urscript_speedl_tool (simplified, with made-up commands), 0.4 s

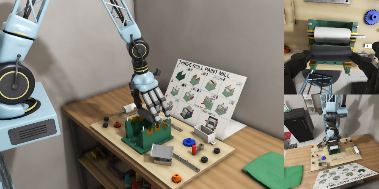R -11 550 1087, 8 99 6, 62 -1 -79, 86, tips 0 -56 176, 30 95 176, 0 52 178, -30 106 172. Base. Camera 720, -2 41 91, 100 6 0

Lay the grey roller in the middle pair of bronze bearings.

speedl(in_tool([0.000, 0.003, 0.005, 0.00, 0.01, 0.00]), a=5)
rq_move(137)
set_thumb([0.000, 0.000, 0.000])
set_index([0.000, 0.000, 0.000])
set_middle([0.000, 0.000, 0.000])
set_ring([0.000, 0.000, 0.000])
set_base([0.000, 0.000, 0.000])
